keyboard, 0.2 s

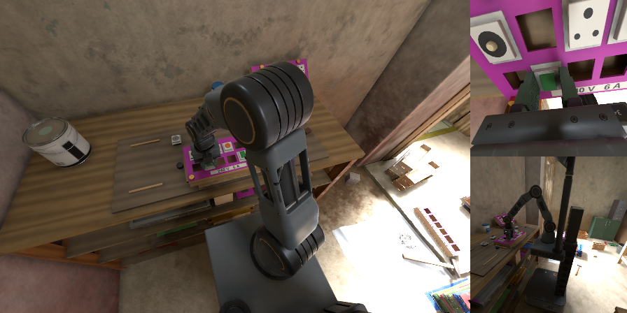R -103 597 393, 0 100 0, 96 -1 28, 33. Base. Camera 677, 0 82 57, 100 0 0

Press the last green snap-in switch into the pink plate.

> z13
